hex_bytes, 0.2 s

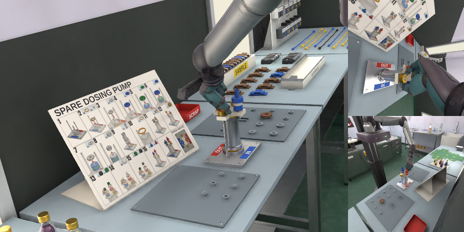R 91 406 1179, 46 87 19, -41 1 91, 9, tips 11 30 123, 15 63 124, 7 44 64, -10 41 57, -22 41 52. Base. Camera 1369, -4 32 95, 99 13 0

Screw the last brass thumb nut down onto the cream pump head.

7FF8007FB89D7FB921FFF800800800800800800800800800800800800800800800800800800
